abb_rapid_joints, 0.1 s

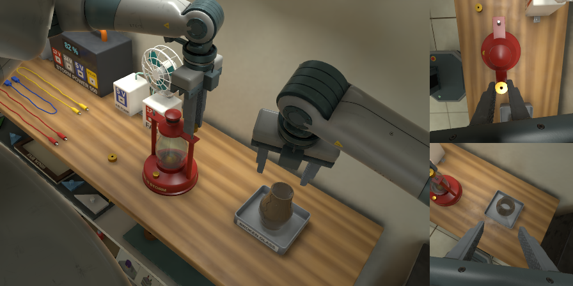R joints 87 28 -75 128 -106 97 74, 536 -44 292, 36 15 -92, 38 -92 0, 72. L joints 85 43 -81 109 -91 97 164, 579 217 220, 0 0 -100, 99 14 0, 23. Torso joints 769. Camera 44 -220 793, 61 42 -67, 64 -76 11
T_ROB_R: MoveAbsJ [87.2,27.9,-74.6,127.7,-106.2,97.0,73.9], vmax, fine, tool0;
T_ROB_R: g_MoveTo 71.5;
T_ROB_L: MoveAbsJ [85.4,42.7,-80.9,108.6,-91.5,96.8,163.7], vmax, fine, tool0;
T_ROB_L: g_MoveTo 23.3;
Set_torso [769.2];

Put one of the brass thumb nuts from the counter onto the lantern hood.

T_ROB_L: MoveAbsJ [85.1,42.7,-81.0,108.6,-91.8,96.6,163.6], vmax, fine, tool0;
T_ROB_L: g_MoveTo 0.0;
